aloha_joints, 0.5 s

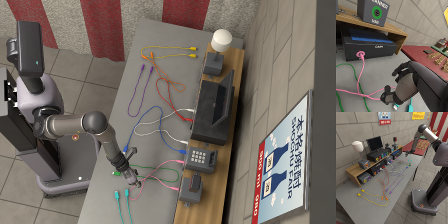R joints 134 15 -21 126 29 38 38, 424 -385 117, 43 1 -90, 11 -99 4, 18, tips 13 18 90, 14 60 92, 5 36 63, -8 34 55. Torso joints 793. Base. Camera 357 -803 1816, 15 40 -91, 98 -21 7
[2.345, 0.269, -0.368, 2.197, 0.498, 0.660, 0.667, 0.22, 0.013, 0.018, 0.090, 0.014, 0.060, 0.092, 0.005, 0.036, 0.063, -0.008, 0.034, 0.055, 0.793, 0.000, 0.000, 0.000]

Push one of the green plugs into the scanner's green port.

[2.474, 0.682, -0.635, 2.203, -1.042, 0.938, 0.603, 0.22, 0.013, 0.017, 0.090, 0.014, 0.060, 0.092, 0.005, 0.036, 0.063, -0.008, 0.034, 0.055, 0.793, 0.000, 0.000, 0.000]
